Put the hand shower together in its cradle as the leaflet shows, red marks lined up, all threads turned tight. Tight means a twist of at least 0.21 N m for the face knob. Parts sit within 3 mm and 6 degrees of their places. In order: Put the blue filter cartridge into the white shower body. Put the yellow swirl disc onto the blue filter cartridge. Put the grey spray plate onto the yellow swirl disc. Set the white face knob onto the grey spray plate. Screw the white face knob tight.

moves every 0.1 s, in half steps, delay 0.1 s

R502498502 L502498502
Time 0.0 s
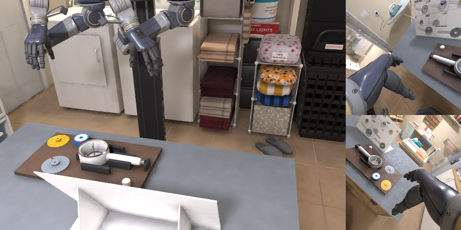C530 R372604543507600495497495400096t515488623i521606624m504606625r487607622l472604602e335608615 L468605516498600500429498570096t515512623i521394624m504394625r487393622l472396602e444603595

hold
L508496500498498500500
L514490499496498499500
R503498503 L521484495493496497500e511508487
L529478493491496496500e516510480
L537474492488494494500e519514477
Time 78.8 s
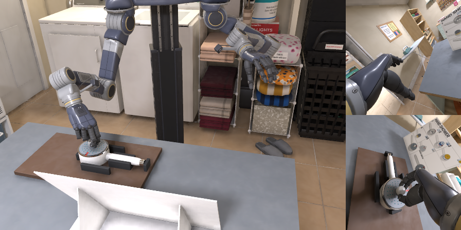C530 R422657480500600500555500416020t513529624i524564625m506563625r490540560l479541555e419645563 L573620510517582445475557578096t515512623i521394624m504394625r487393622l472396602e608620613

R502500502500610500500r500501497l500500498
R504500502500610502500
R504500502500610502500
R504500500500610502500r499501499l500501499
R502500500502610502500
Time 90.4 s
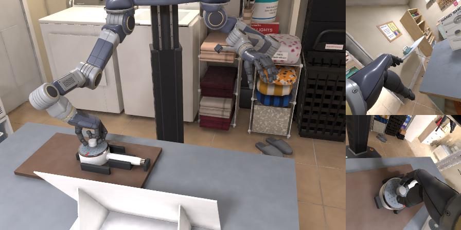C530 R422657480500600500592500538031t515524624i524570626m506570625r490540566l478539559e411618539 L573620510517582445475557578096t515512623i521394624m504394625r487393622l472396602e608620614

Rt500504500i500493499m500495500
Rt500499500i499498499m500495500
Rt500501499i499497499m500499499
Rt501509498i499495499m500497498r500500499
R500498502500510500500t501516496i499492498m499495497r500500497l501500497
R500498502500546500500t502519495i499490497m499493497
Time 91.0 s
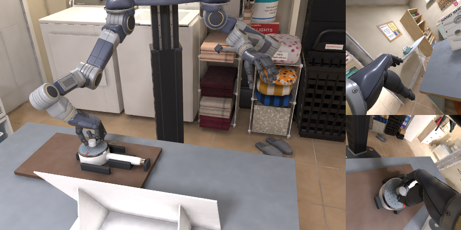C530 R422657480500600500593500538022t515527624i524563626m507564625r490540566l478539559e411619539 L573620510517582445475557578096t515512623i521394624m504394625r487393622l472396602e608620614

R500500502498584500500i498490497r500500497
R500498502498604500500m500492497r500500497l501501498
R500498502500610500500i498490497l501501498
R500500502500610498500r500500497l500500498
R500500502500610500500r500500497l500500498
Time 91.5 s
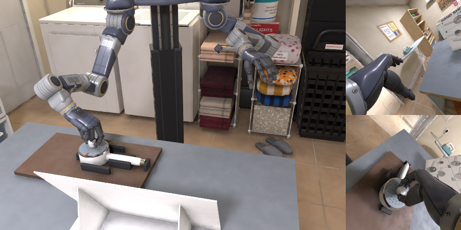C530 R422657479500600500593500464020t514529624i524563626m506564625r490540561l479540555e414636552 L573620510517582445475557578096t515512623i521394624m504394625r487393622l472396602e608620614

R500498502500610500500
R500498504500610500500r500501497l500501498
R500500504500610500500
R502500502500610500500e533518527
R502500500500610500500r499501499l500501499
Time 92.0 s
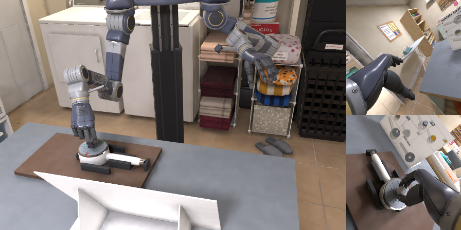C530 R422657480500600500516500401020t514529624i524563626m506564625r490541557l479541552e426649567 L573620510517582445475557578096t515512623i521394624m504394625r487393622l472396602e608620613

R502500500500610500500
R502500500500610502500
R500500500502610502500t504517495r500502499
R500500502502610500500
R502500502502606500500
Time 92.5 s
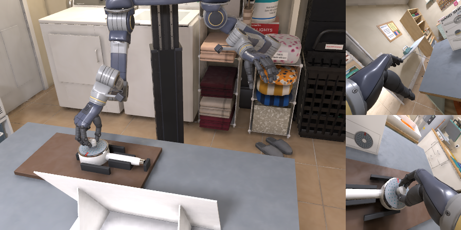C530 R422657480500600499423500436020t514528624i524562626m506564625r490542556l478542551e434648563 L573620510517582445475557578096t515512623i521394624m504394625r487393622l472396602e608620613

R502498502502588500500
R502498502502568500500
R500498502502560500500e534464456
R500498502502552500500e554466464
R502500502502530500500
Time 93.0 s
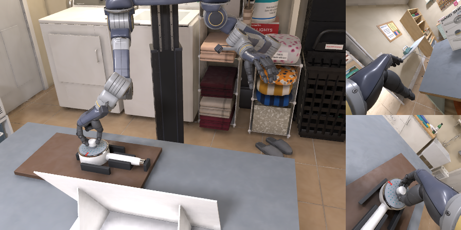C530 R422657480500600499400500509020t515528624i524562626m506564625r490543556l478542551e442639549 L573620510517582445475557578096t515512623i521394624m504394625r487393622l472396602e608620614

hold
hold
hold
hold
hold
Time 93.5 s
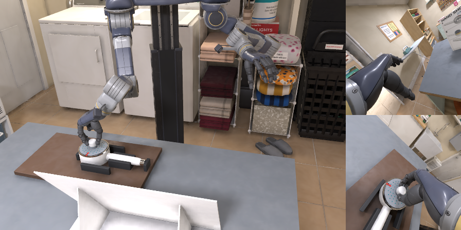C530 R423657480500600500402500522019t515529624i524563626m506564625r490543556l478542551e447636546 L573620510517582445475557578096t515512623i521394624m504394625r487393622l472396602e608620614

R496500502
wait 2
Rm500494498
Rt501508498i499495499m500497499
Rt500499500i500501500m500501500
R498500502500498500500t500498500i500502500m500502500
R498500502500490500500t500498500i500503500m500503500
R498500502500454500500t500497500i500504500m500504500
R498500502500414500500t500495500i500507500m500505500r500498502l500499502
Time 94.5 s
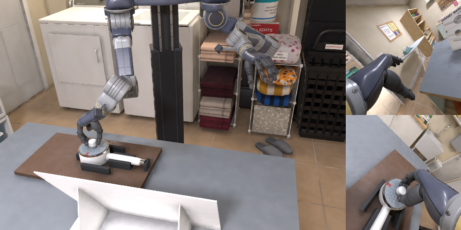C530 R422657480500600500402500519024t515526624i525565626m506566625r490543556l478542551e447637547 L573620510517582445475557578096t515512623i521394624m504394625r487393622l472396602e608620614

R498498504500394500500t500496500r500499504l501498503
R500498504500390498500t500499500r500498507l500498506
R500498502500390498500i499501499l500500504
R498500500498390500500r500500504l500500502
R498500500498390500500r500500502l501500502
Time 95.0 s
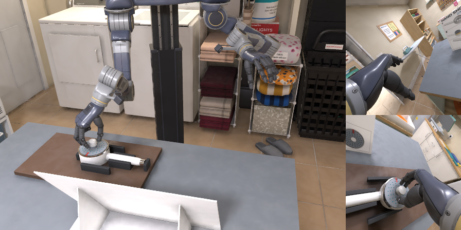C530 R422657480500600501427501432034t515522624i524571626m506570625r490541562l478540556e439649563 L573620510517582445475557578096t515512623i521394624m504394625r487393622l472396602e608620614

R498500502500390500500r500500502l500500502
R498498502500390498500r500500502l500500502
R498498502500390498500r500500502
R498498500500390498500r500499501
R498500500500390498500l501499501
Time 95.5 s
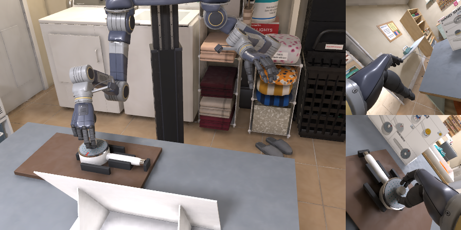C530 R423657480499600501522501402033t515523624i524571625m506571625r490541565l478540559e431649565 L573620510517582445475557578096t515512623i521394624m504394625r487393622l472396602e608620613

R498498502500390498500
R498498502500390498500
R498498502502390498500
R498498502502392498500
R498496502500404498500
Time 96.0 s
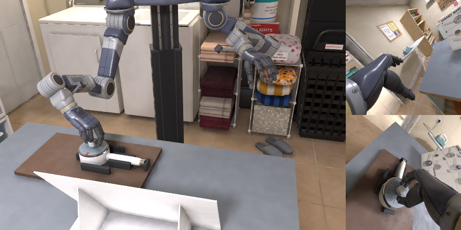C530 R422657480500600500595500470033t515523624i524571625m506571625r490540566l479539560e418635550 L573620510517582445475557578096t515512623i521394624m504394625r487393622l472396602e608620614

R502496502498414500500e478428451
R502498504500430500500e472432463
R498498504500462500500
hold
hold
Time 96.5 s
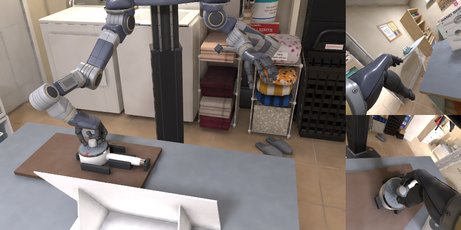C530 R422657480500600500592500538033t515523624i524571625m506571625r490540566l479539560e411619539 L573620510517582445475557578096t515512623i521394624m504394625r487393622l472396602e608620614

hold
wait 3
R502498502
hold
R500498502
hold
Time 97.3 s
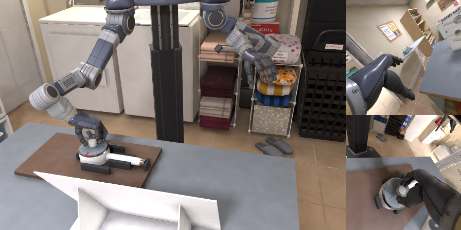C530 R422657480500600500592500538033t515523624i524571625m506571625r490540566l479539560e411619539 L573620510517582445475557578096t515512623i521394624m504394625r487393622l472396602e608620614

Rt500502500m500499500
Rt500505500i500497500m500496500
hold
Rt500504500i500497500m500496500
R500498502500502500500t500504500i500497500m500496500
Rt500499500i500497500m500496500
Rt500499500i500497500m500495500
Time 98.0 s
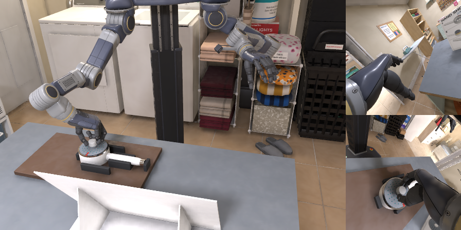C530 R422657479500600500593500538024t515527624i524568625m506566625r490540566l479539560e411619539 L573620510517582445475557578096t515512623i521394624m504394625r487393622l472396602e608620614

Ri500497501m500501500
R500500502500502500500i500497501m500501500
R500500502500530500500i500496500
R500500502500570500500t500504499i500498499m500498499
R498500504500594500500t501513497i499495498m500494498r500501498l500500498
R498498504500602500500t502518495i499493498m500491497r500500497
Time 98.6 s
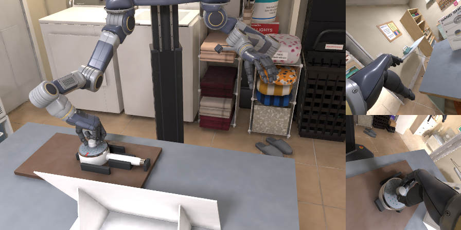C530 R423657479500600500599500513023t515526625i524564626m506565625r490540566l479539560e411625543 L573620510517582445475557578096t515512623i521394624m504394625r487393622l472396602e608620614

R500498502500604500500t503516496m500492498l501500497
R502498502500602500500t503517495i498491497m499491497r500500497l501501497e529562565
R502498502500602500500t503520494i498490497m499490496r500500497
R500500502500602500500t503523492i498489496m499489495r500500497l500500498
R500500502498594500500t504526491i498488496m500488495r500500497l500500498
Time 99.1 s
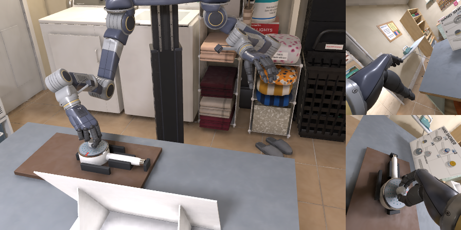C530 R422657480500600500567500425020t515528624i524563625m506563625r490540562l479540556e418644561 L573620510517582445475557578096t515512623i521394624m504394625r487393622l472396602e608620613

R498502502500582500500t504527490i498487495m500487494l500500498
R498504502500574500500r500501497l500501498
R496506502500572500500m499488495l500501498
R496506504500574500500t503525491i497488496l500501498
R496508504502574500500t503526490i497487495r499501499
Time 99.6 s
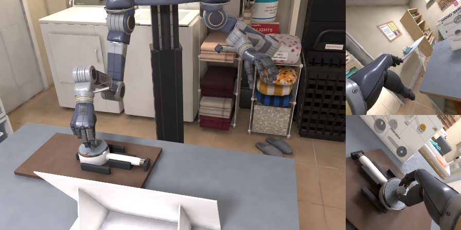C530 R422657480500600499494499400019t515529624i524563625m506563625r490541558l479540553e428650569 L573620510517582445475557578096t515512623i521394624m504394625r487393622l472396602e608620613

R496508504502574500500i497486495l500501499
R498508504502574500500
R498508506502574500500r500501499
R498508506504574500500
R498508506504574500500
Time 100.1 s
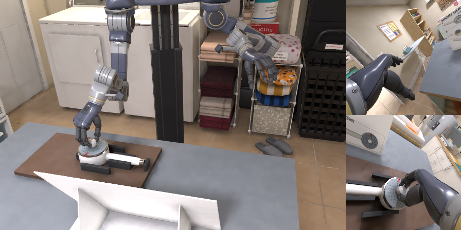C530 R422657480500600498432499427019t515530624i524564625m505563625r490542557l478542551e433649566 L573620510517582445475557578096t515512623i521394624m504394625r487393622l472396602e608620613

R500508506504576500500
R500508508504576500500m500487494r500501499
R500508508504574498500
R500506506504552498500
R500506508504524500500t510525491m500486494
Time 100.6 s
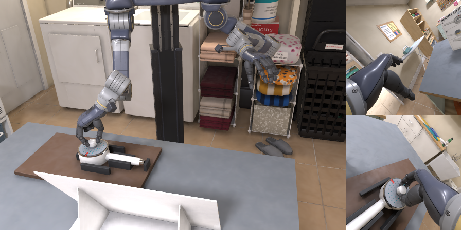C530 R422658480499600498401499487018t510530623i524563625m505564625r490543556l478542551e439643554 L573620510517582445475557578096t515512623i521394624m504394625r487393622l472396602e608620613

hold
R498506510504502498500
hold
R500506508504508498500t511525491
R500508508504518498500
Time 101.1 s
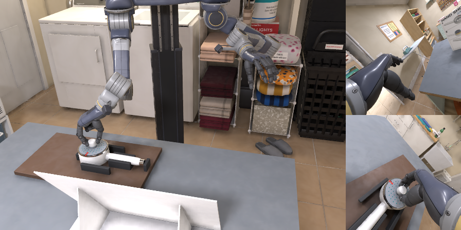C530 R422657480499600498400499497018t510530623i524563625m506564625r490543556l478542551e440641552 L573620510517582445475557578096t515512623i521394624m504394625r487393622l472396602e608620614

R500508508504524498500
R500506508504524498500t512525491m500485493e519486485
R500506508504518498500e522490491
Rt513526490i497486495
hold
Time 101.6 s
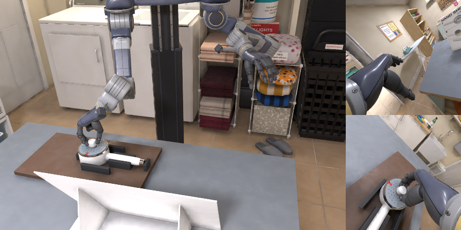C530 R422658480499600499401499514018t510530623i524563625m507564625r490543556l478542551e444638548 L573620510517582445475557578096t515512623i521394624m504394625r487393622l472396602e608620614

Rt514526490
hold
R502506508502508498500e512496495
R502506508502518498500e528488491
R502506508504524498500t514526490e535482484
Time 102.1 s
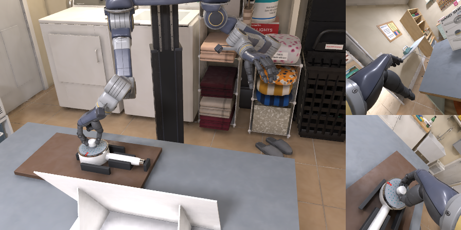C530 R422658480499600498401499516019t512530623i524563625m507564625r490543556l478542551e445638548 L573620510517582445475557578096t515512623i521394624m504394625r487393622l472396602e608620614

R502506508504524498500e535478482
R502506508504518498500e524484489
hold
hold
R502504506t513524491i497487496m498486494
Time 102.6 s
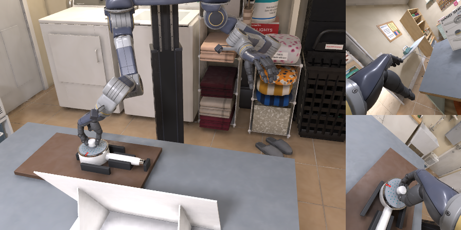C530 R422658480499600499405499531019t513530624i524563625m507564625r490543556l478542551e452635546 L573620510517582445475557578096t515512623i521394624m504394625r487393622l472396602e608620614

Rt506511497i498494498m499494497
R502502504t500499500i500501500m501500500
R502498502t500498500i500502500m501502500e510492494
R500486502t501497500i500503500m500503500e514488491
R502472502t501497500i500504500m500503500e518484489
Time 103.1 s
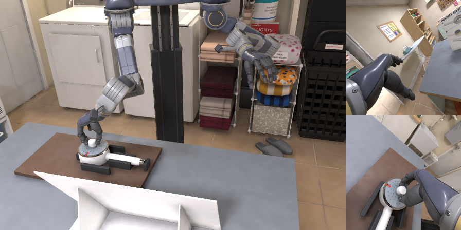C530 R422657480499600500405499532023t513527624i525565625m508566625r490543556l478542551e452634545 L573620510517582445475557578096t515512623i521394624m504394625r487393622l472396602e608620614

R500458504t501491500i500510500m500509500r500499502l500499501e528478489
R498452506500498500500t501483500i499517500m499516500r500498506l501498505e534476488
R498450510500486504500i499515500m499515500r500499504l500499504e530488499
R497452516502472510500t501490500r500499503l500499503e525504513
R493456524503460516500r500499505l501498503e529520531
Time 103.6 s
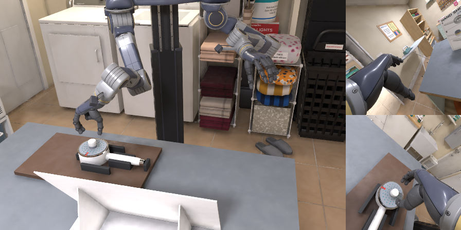C530 R422645481497600500403498525056t514511624i524582625m507583625r490541560l478540555e459630543 L573620510517582445475557578096t515512623i521394624m504394625r487393622l472396602e608620614

R491460530503450520500l501498503e536530546
R490466539501446522500r500500505e527542559
R486472545499446522500r500500502l500500501e503552568
R484478549497448522500l500501501
R484480549495446520500
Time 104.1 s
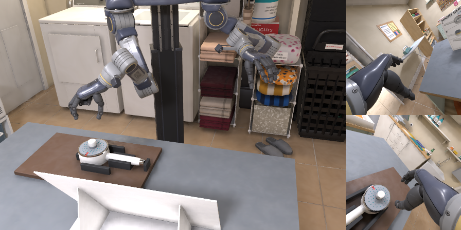C530 R419636490479598495405479478060t515509624i524584625m507584625r490540566l479538558e465640557 L573620510517582445475557578096t515512623i521394624m504394625r487393622l472396602e608620613

R484482549491446518500l500501501
R482482551489446519500
R482482551489446519500
R482482551487446517500
R480482551485446513500
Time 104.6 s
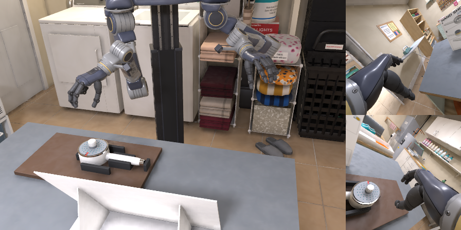C530 R415631503470591472433459437060t515509624i524584625m507584625r490540566l478539559e453654581 L573620510517582445475557578096t515512623i521394624m504394625r487393622l472396602e608620613

R478482551484448511500
R480482551484456509500
R486482547486466505500
R491488528492482502500
R498496508498494500500
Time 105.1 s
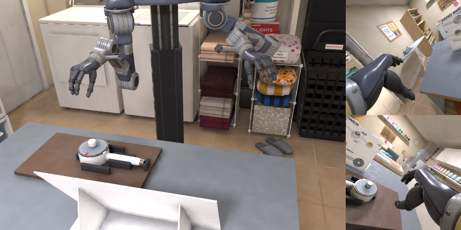C530 R410625515478584450466445423060t515509624i524584625m507584625r490540566l478539559e438656609 L573620510517582445475557578096t515512623i521394624m504394625r487393622l472396602e608620613

hold
hold
R498500502
hold
hold
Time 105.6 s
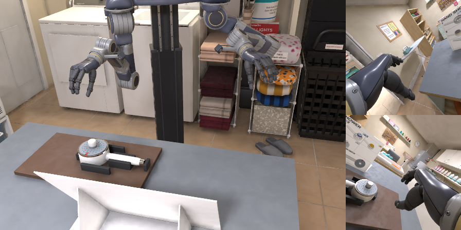C530 R410625515478584450467445423060t515509624i524584625m507584625r490540566l478539559e438656611 L573620510517582445475557578096t515512623i521394624m504394625r487393622l472396602e608620613

hold
hold
hold
hold
hold
